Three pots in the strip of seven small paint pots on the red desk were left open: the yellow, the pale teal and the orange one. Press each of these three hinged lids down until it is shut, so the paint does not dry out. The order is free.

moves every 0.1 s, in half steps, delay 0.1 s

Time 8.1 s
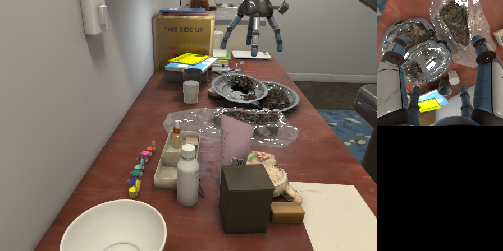C527 R548543471499600499400499510150t500414647i586500647m500586647r414500647e632495506

hold
Rt500508503i496500502m500496502r504500502
Rt500537510i481501507m500481507r519501507
Rt500568507i458503510m500458510r542502510
Rt500589489i447504507m499447507r553503507
Rt500575476i453503502m499453502r547502502
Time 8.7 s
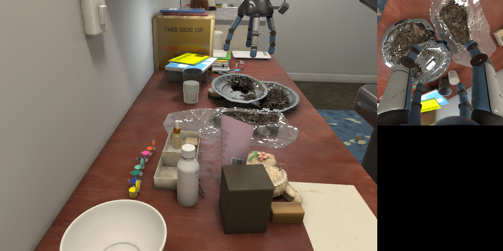C527 R548543471499600499400499510100t500452657i568501654m500568654r432501654e632495506

Rt500543479i471502499m499471499r529501499
Ri491501499m500491499r509500499
Rt500504497i499500499m500494498r498500500
Rt500499500i494498491m501491491r507499492
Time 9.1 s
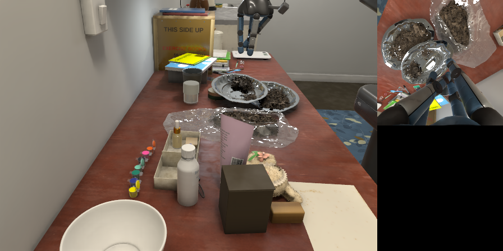C527 R548543471499600499400499510000t500521637i525505657m499529657r476503656e632495506

Rt500489506i496497474m501490474r507498474
Rt500483508i500496458m501496458r504498458
Rt500477511i508497465m501497462r492498463
Rt500481510m501495473
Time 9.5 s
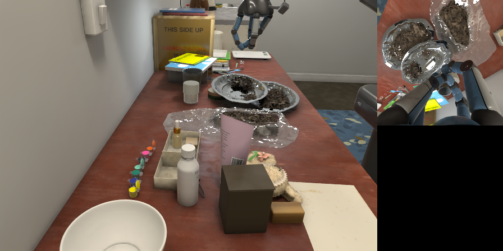C527 R548543471499600499400499510000t500519637i513501630m499529640r487501630e632495506

Rt500492503i506500494m500502489r496500492
Rt500498500i504500497m500502495r497500497
Ri502500497
R500510488498502500500t500501500i501500497m500500498
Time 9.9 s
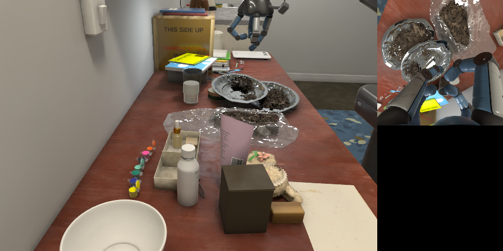C527 R548543471499600499400499510008t500499647i522500611m500523610r478500609e632495506

R500524467492504503500
R499544439489504504500
R499560415485506507500
R496570397483506507500
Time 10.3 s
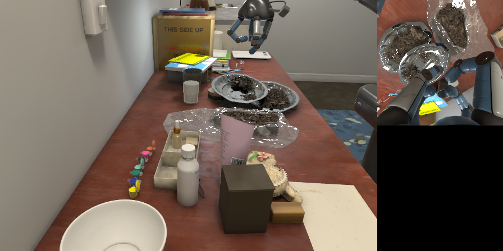C527 R547546467498600497401498511007t500500647i523500608m500523608r477500608e632496506

R492574388483508507500
R488574384483508507500
R484572383483508507500e454540494
R477570382481508507500
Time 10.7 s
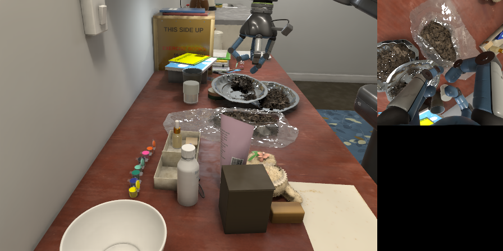C527 R546557451494599488401496515007t500500647i523500608m500523608r477500608e627501506

R467566382481508507500
R457560384481508507500
R446554388481508509500
R433544394481508509500
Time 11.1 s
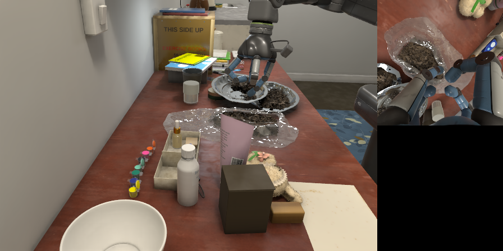C527 R542567432490597479402494520007t500500647i523500608m500523608r477500608e618507504

R418536401481508509500
R401522412483508507500e419538445
R388510426483508507500
R376498443483508507500
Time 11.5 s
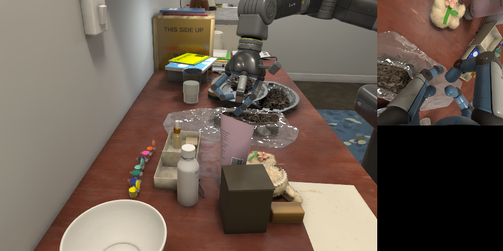C527 R530574416485594471403492525007t500500647i523500608m500523608r477500608e606512496

R369490458483508509500
R365488473483508509500
R363488483485506509500
R364498487489504506500
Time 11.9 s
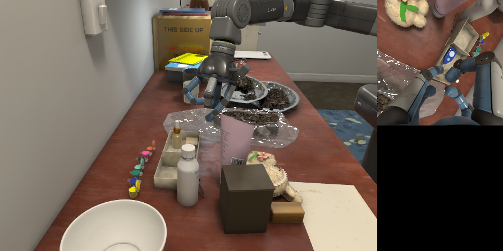C527 R510573407480591463405491530007t500500647i523500608m500523608r477500608e595517486

R364514487
R384530486
R412540485
R447538487
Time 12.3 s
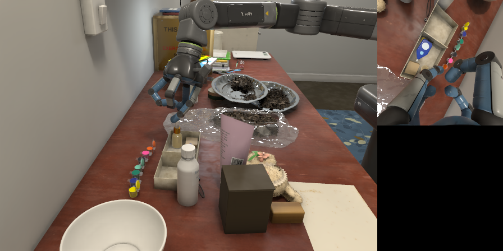C527 R488574405478588459405491531007t500500647i523500608m500523608r477500608e584521471

R470528491
R485516495
hold
hold
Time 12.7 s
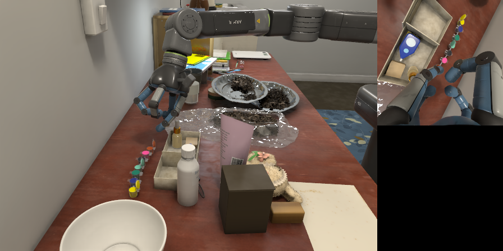C527 R482579403478588459406491531007t500500647i523500608m500523608r477500608e581524463

hold
R498506500
R492524503
R485546505
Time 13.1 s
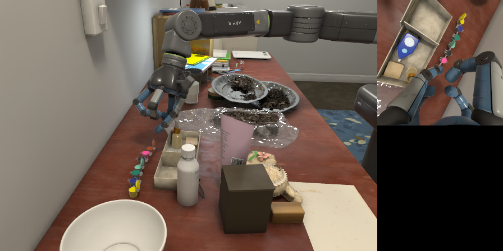C527 R481580403477588459406490532007t500500647i523500608m500523608r477500608e580525463

R479546506
R474534504
R474522503
R476518502
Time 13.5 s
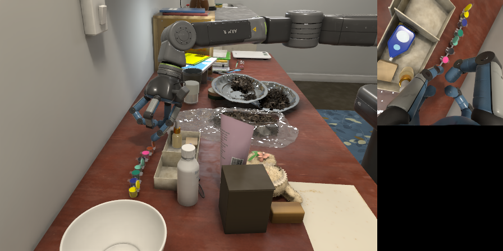C527 R478586404477588459406491532007t500500647i523500608m500523608r477500608e579528459

R482520501
R488522502
R494522501
R498522500
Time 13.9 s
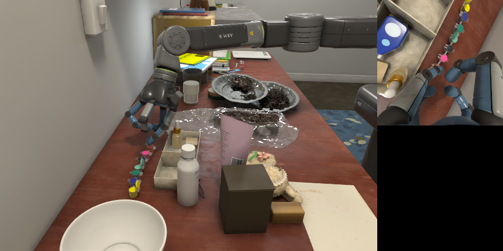C527 R475589404477588459406491531007t500500647i523500608m500523608r477500608e578529453

R500520500
R502518500
Rt500497502
R502514502t500494503
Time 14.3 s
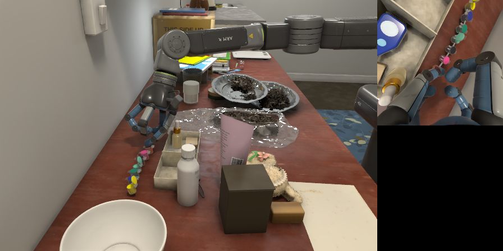C527 R475591404477588459406490532002t500505643i523500608m500523608r477500608e578531453

Rt500492504
Rt500491505
hold
Rt500489507
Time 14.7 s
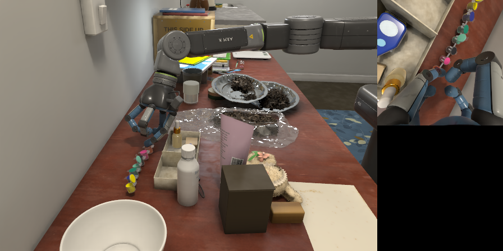C527 R475591404477588459406490532002t500506643i523500608m500523608r477500608e578531453

R502500500502502500500t500490506
R506482497505502503500t500489507
R508464478506504509500t500488507
R510450452506504513500t500489506
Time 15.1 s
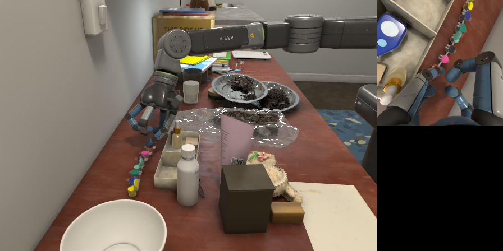C527 R475590404476588460406489532008t500499647i523500608m500523608r477500608e578530454

R509448425507504515500t500499501
R510462407507504515500t500505497
R510480407507504515500t500507496
R508494419506502513500e494492479
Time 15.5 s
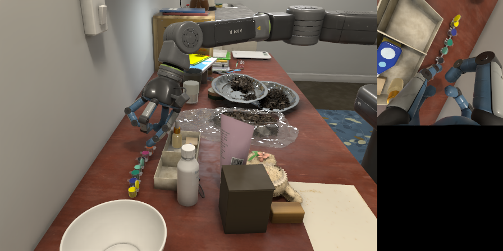C527 R476583393468588464408480534010t500497648i523500608m500523608r477500608e579525457

R506504442506502509500
R504506463
R502506477
hold
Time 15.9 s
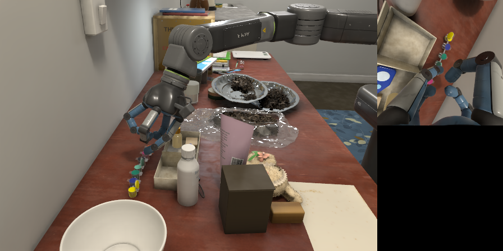C527 R477583384463587467410475534008t500500647i523500608m500523608r477500608e578524453

hold
hold
R494508499
R486516498
R478518500
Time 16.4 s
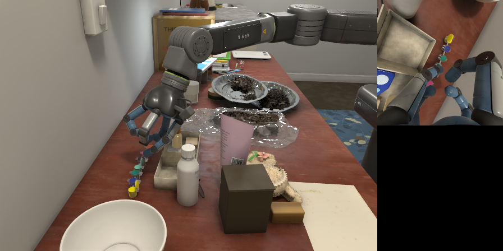C527 R477584383463587467410474534008t500500647i523500608m500523608r477500608e577524452

R474516501
R474514503
R476516502
R482520501
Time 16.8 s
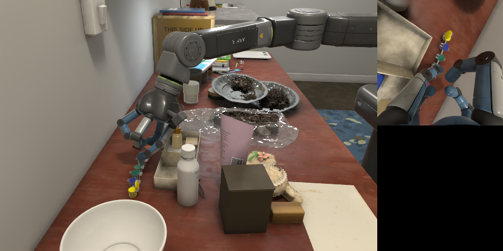C527 R473586383463587467409475534008t500500647i523500608m500523608r477500608e577526448

R488522502
R496524501
R500522500
R502520500
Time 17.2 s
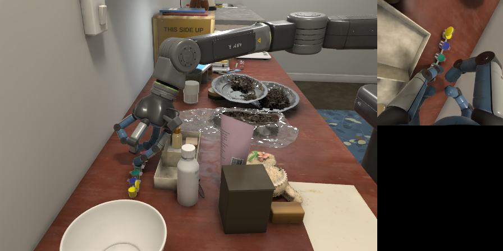C527 R471590383463587467409475534007t500500646i523500608m500523608r477500608e576528444

R500518500
R500514502
Rt500496503
hold
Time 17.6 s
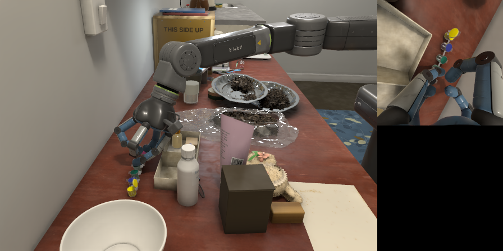C527 R471591383463587467410474534003t500505643i523500608m500523608r477500608e576529444

Rt500493505
Rt500491505
hold
R502498500
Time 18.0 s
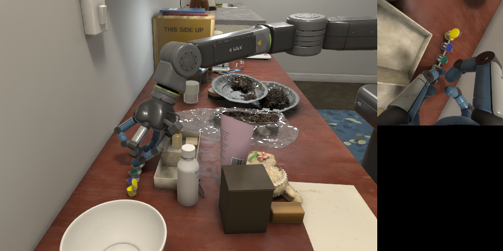C527 R471591383462586467410474534002t500505644i523500608m500523608r477500608e576529445

R506482497500498498500t500489506
R511462480t500488507
R518448454498496498500t500490505
R522448431498496498500t500498501
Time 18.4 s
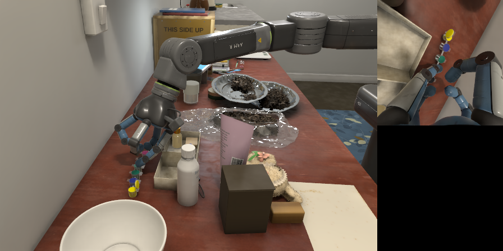C527 R472588382463587466409475533013t500495650i523500608m500523608r477500608e576528445

R526462414498496498500t500505497
R525478412498496498500t500506497
R521494423498496498500t500505497
R515504445
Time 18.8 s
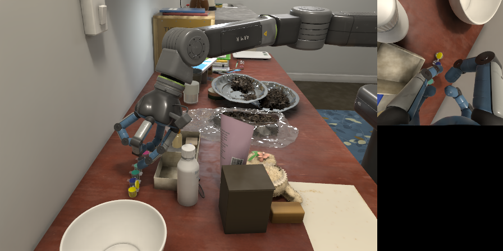C527 R476582369465587464408476532009t500498648i523500608m500523608r477500608e576525440

R508508466
R505506481
R503504491
hold
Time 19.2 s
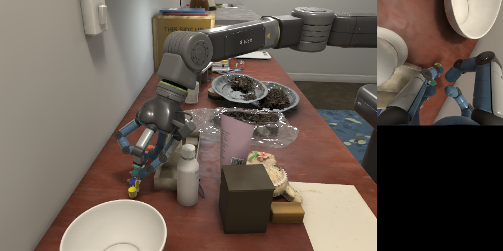C527 R477583363465586464408476531007t500500646i523500608m500523608r477500608e575525436

R502502498
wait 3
R492508501
R484514501
R478518502
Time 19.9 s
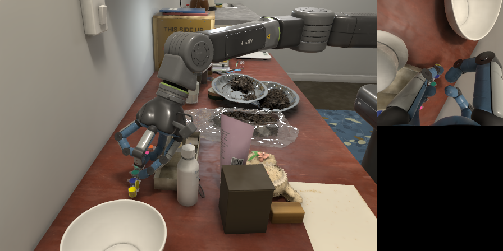C527 R477584363465586464408476531007t500500646i523500608m500523608r477500608e575525436

R474516503
R474514503
R476516502
R482520501
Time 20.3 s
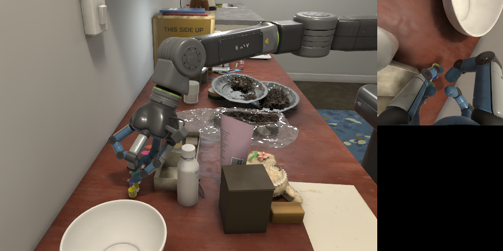C527 R474586363466586463408476531007t500500646i523500608m500523608r477500608e575527430

R488522502
R494522501
R498522500
R500520500
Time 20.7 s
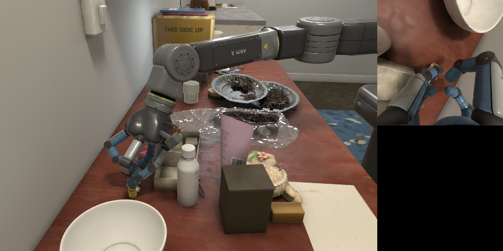C527 R471589363466586463408476531007t500500646i523500608m500523608r477500608e576530424

R500520500t500499501
hold
hold
Rt500494504
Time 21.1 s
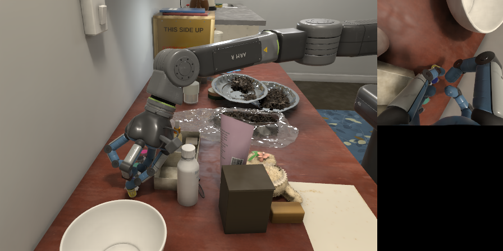C527 R471591363465586463408476531003t500505644i523500608m500523608r477500608e576531424

Rt500492505
Rt500491505
Rt500490506
R504496501t500489506
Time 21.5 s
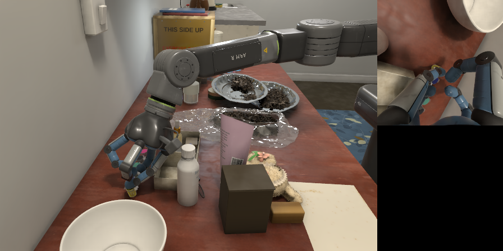C527 R471591363465586463408476531002t500505644i523500608m500523608r477500608e576531424

R504474501t500488506
R508444499t500488507
R513410494t500491505
R517386493t500502499
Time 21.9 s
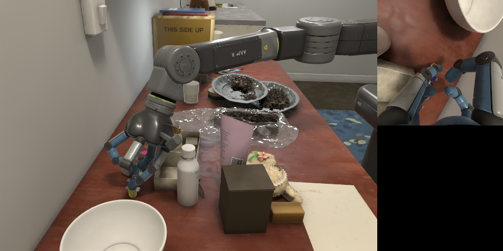C527 R472588363465586464408476531012t500495649i523500608m500523608r477500608e576529425

R525376490t500506496
R530376489t500506496
R536376484
R540378483
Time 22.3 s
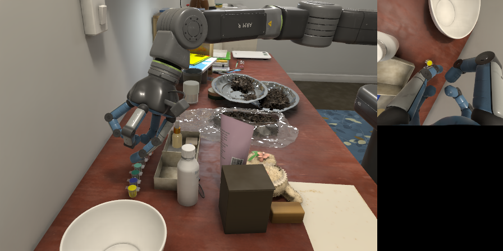C527 R475570362465586464408476531009t500498647i523500608m500523608r477500608e576520431

R545380480t500501500
R544392482
R538412483
R528440487
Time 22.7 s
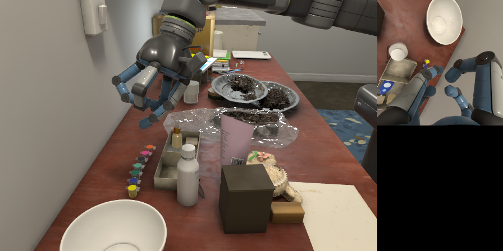C527 R481551359465586464408476531008t500500647i523500608m500523608r477500608e577509434

hold
R508486497
hold
hold
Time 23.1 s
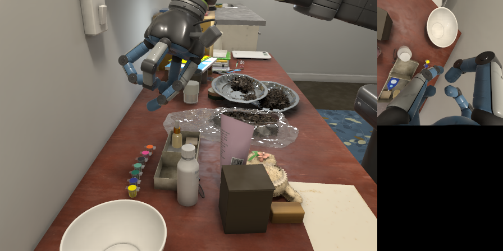C527 R485544357465586464408476531007t500500647i523500608m500523608r477500608e578505435

hold
Rt500499501i500500501m500500501r500500501
Rt500487505i504500511m500503511r497500511
Rt500460509i520500531m500520531r480500531
Rt500434504i546500537m500546537r454500537
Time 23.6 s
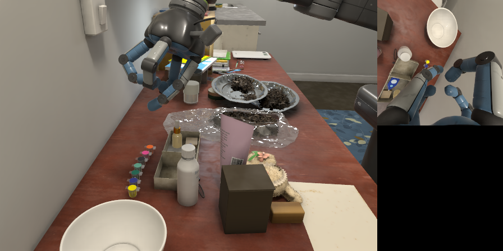C527 R485544357465586464408476531012t500496648i523500611m500524612r476500611e578505435

Rt500432495i555500524m500555524r445500524
Ri538500508m500538508r462500508
Rt500479493i521500499m500520499r479500499
Rm500507498
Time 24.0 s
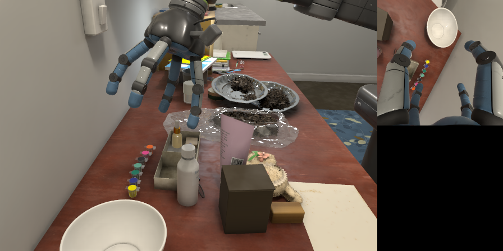C527 R485544357465586464408476531142t500421650i578500648m500579648r422500648e578505435

hold
hold
hold
hold
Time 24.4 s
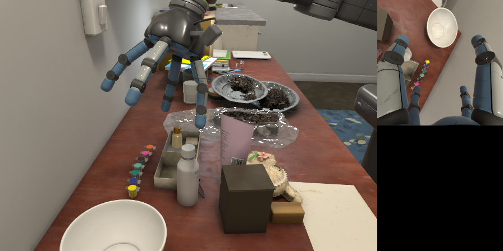C527 R485544357465586464408476531150t500414647i586500647m500585647r414500647e578505435

hold
hold
hold
hold
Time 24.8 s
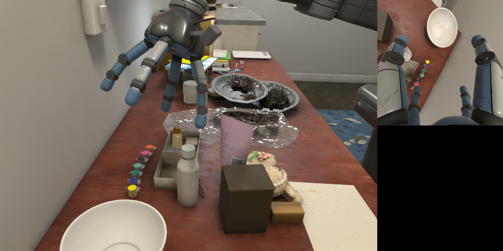C527 R485544357465586464408476531150t500414647i586500647m500585646r414500647e578505435

hold
hold
hold
hold
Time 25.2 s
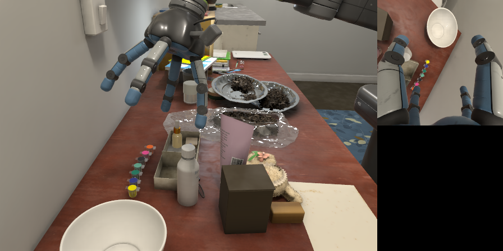C527 R485544357465586464408476531150t500414647i586500647m500585646r414500647e578505435

done
